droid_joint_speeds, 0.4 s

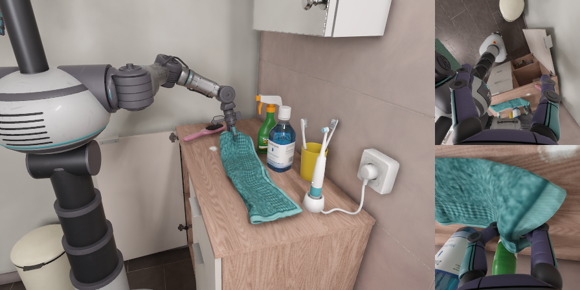R joints 92 8 -63 77 -111 54 95, 281 -470 879, -14 -20 -97, 98 12 -17, 3, tips 0 -5 93, 8 8 95, -8 10 97. L joints 161 32 56 83 145 109 22, 262 170 1263, 0 0 -100, 94 -34 0, 83, tips 0 50 96, 8 -49 97, -8 -49 97. Torso joints 361. Camera -618 -322 1290, 90 -8 -43, -10 -100 -1

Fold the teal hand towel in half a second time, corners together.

[0.06, -0.01, 0.01, 0.08, 0.00, -0.03, -0.06, 1.00, 0.000, 0.000, 0.000, 0.000, 0.000, 0.000, 0.000, 0.000, 0.000, 0.00, 0.00, 0.00, 0.00, 0.00, 0.00, 0.00, 0.00, 0.000, 0.000, 0.000, 0.000, 0.000, 0.000, 0.000, 0.000, 0.000, 0.000]
